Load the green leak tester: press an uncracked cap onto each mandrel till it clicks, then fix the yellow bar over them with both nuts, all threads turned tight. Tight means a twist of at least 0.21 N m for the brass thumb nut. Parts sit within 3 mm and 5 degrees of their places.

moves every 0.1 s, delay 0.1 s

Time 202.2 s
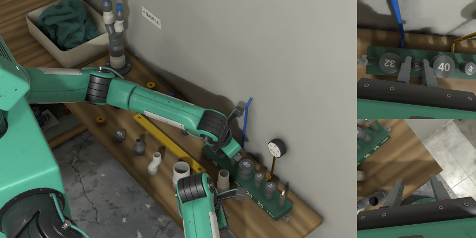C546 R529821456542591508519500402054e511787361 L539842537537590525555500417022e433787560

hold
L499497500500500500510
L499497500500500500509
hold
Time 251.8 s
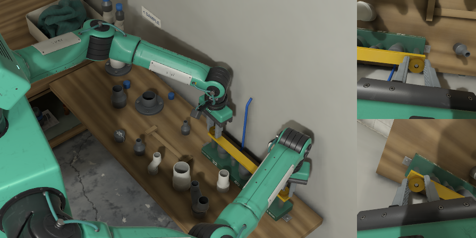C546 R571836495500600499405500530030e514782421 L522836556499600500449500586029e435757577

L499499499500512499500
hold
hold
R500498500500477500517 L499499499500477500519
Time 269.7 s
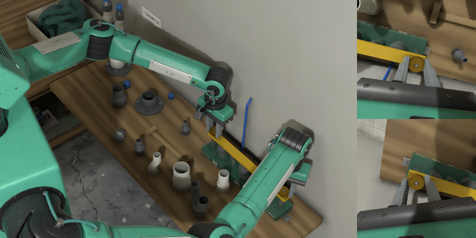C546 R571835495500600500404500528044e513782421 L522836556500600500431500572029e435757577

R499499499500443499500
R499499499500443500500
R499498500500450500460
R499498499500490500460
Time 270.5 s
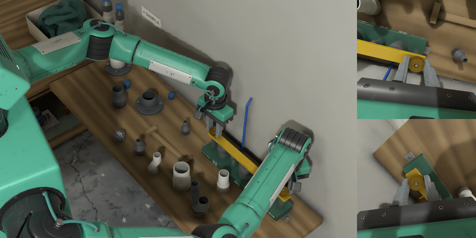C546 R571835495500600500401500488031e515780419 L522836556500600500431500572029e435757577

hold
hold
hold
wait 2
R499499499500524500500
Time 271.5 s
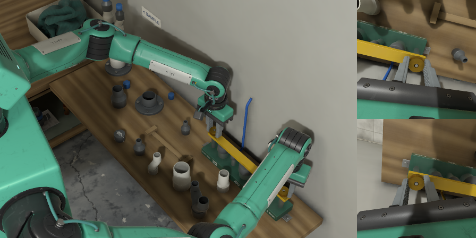C546 R571835495500600500412500547029e513782421 L522836556500600500431500572029e435757577

R499499499500501500500
R499499499500501500523 L499499500500501499523
hold
L499499499500501500500
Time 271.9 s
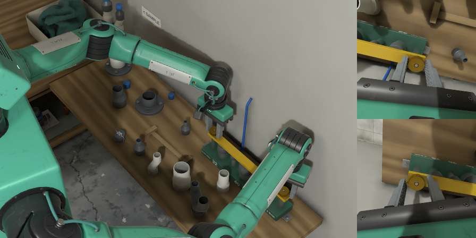C546 R571836495500600500412500548051e513782421 L522836556500600500431500573046e435757577

hold
R499497498 L499497498
R497489493e498503498 L496490497
R494481485500499500500e498508491 L491482494500499500500
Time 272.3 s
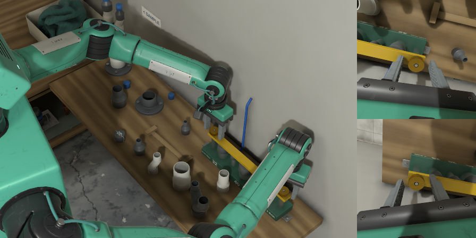C546 R571835495500600500412500548052e513782421 L522835556500600500432500573052e435757577

R490478472497494501500e500509481 L482478488498493502500
R486480461494487502500 L473478482495487504500
R483483455492484502500 L468481480493484504500
R481485454492484502500 L465484479493484504500
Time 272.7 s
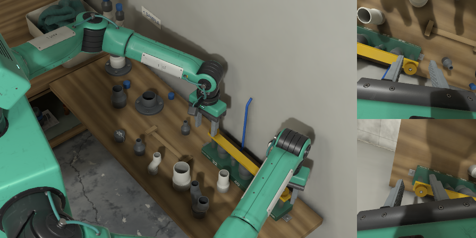C546 R567826482499600494407501537052e514787412 L514827550497600495423501564052e430754581

R477486457492484503500e506499463 L463486480493484505500
R474485463492483503500e508493465 L463485482493484505500
R473483484493486503500e511486483 L467484488494487504500
R475483505494489502500e514479500 L473483494496490504500
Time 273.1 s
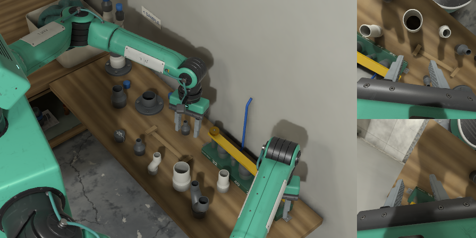C546 R557820466499599483401501514052e516787396 L499820542494599484410501544052e420753587

R484488510e511482506 L485488499497494502500
R494495504499498501500 L494495500499498501500
hold
hold
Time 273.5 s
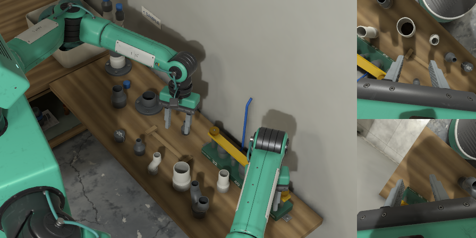C546 R552816469499598479400500507052e520781395 L493817542492598481407500537052e414752590

hold
hold
L499500500
hold
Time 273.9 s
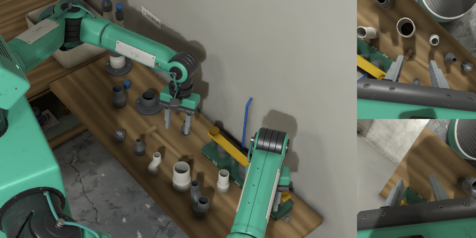C546 R552816469499598479400500507052e520781395 L494817541492598481407500537052e414752590

L500500500
hold
hold
hold
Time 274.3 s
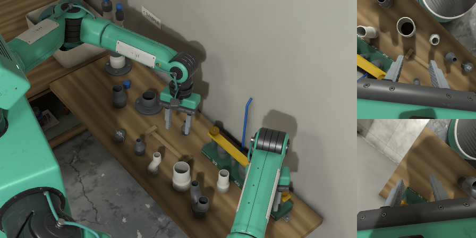C546 R552816469499598479400500507052e520781395 L494817542492598481407500537052e414752590

hold
L499499499
hold
hold
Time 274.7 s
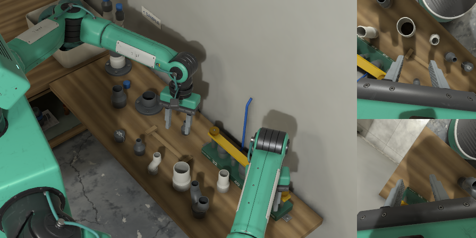C546 R552816469499598479400500507052e520781395 L494817542492598481407500537052e414752590

hold
hold
hold
hold
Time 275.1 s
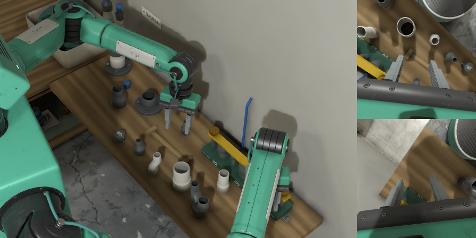C546 R552816469499598479400500507052e520781395 L494817542492598481407500537052e414752590

done
